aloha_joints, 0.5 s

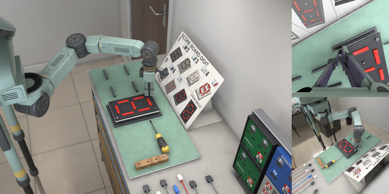R joints -50 100 83 92 80 96 -16, 765 32 66, 1 0 -100, -46 -89 -1, 8. Torso joints 618. Base. Camera 333 -1082 1115, 26 69 -67, 94 -34 0
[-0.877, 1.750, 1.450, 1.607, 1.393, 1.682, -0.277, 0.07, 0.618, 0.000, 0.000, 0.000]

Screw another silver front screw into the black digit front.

[-0.873, 1.727, 1.428, 1.610, 1.407, 1.706, 0.278, 0.00, 0.618, 0.000, 0.000, 0.000]
